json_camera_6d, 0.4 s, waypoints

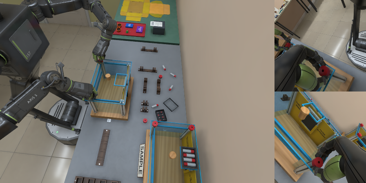R -260 27 789, -3 55 83, 98 -15 13, 19, tips 15 30 124, 24 65 125, 6 64 124, -10 41 57, -22 42 52. L -232 -204 941, -2 55 84, 61 -66 44, 18, tips 15 -29 124, 24 -64 125, 6 -60 125, -10 -41 57, -22 -41 52. Base. Camera 892, 3 -55 -83
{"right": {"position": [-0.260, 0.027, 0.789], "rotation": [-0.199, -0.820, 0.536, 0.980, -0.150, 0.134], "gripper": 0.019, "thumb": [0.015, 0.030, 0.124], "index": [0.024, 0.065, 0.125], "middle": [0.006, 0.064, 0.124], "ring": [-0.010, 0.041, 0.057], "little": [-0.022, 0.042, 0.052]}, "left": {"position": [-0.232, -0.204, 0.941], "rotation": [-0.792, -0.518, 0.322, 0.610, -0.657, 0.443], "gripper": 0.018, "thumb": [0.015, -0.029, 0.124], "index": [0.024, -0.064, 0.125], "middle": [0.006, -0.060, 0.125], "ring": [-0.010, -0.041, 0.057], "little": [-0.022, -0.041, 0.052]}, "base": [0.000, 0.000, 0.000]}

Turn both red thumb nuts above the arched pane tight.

{"right": {"position": [-0.258, 0.028, 0.788], "rotation": [0.524, -0.701, 0.483, 0.851, 0.450, -0.270], "gripper": 0.005, "thumb": [0.017, 0.050, 0.118], "index": [0.022, 0.055, 0.122], "middle": [0.006, 0.055, 0.122], "ring": [-0.010, 0.042, 0.057], "little": [-0.021, 0.041, 0.052]}, "left": {"position": [-0.232, -0.204, 0.942], "rotation": [-0.150, -0.823, 0.548, 0.989, -0.117, 0.095], "gripper": 0.004, "thumb": [0.018, -0.048, 0.118], "index": [0.022, -0.052, 0.122], "middle": [0.006, -0.053, 0.122], "ring": [-0.011, -0.042, 0.056], "little": [-0.021, -0.041, 0.052]}, "base": [0.000, 0.000, 0.000]}
